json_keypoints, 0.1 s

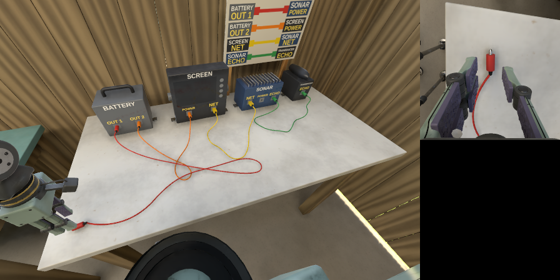R 483 295 872, 0 7 -100, 99 13 0, 32. Base. Head -17 47. Camera 232 -24 1322, 66 -20 -73, -30 -95 0
{"arm": {"points": [483.1, 287.0, 991.3, 457.0, 291.6, 871.4, 508.2, 298.4, 871.7]}, "base": [0.0, 0.0, 0.000], "head": [-0.301, 0.812]}

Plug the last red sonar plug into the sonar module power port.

{"arm": {"points": [484.0, 285.9, 989.3, 457.7, 290.3, 869.5, 508.9, 297.1, 869.6]}, "base": [0.1, 0.0, 0.000]}
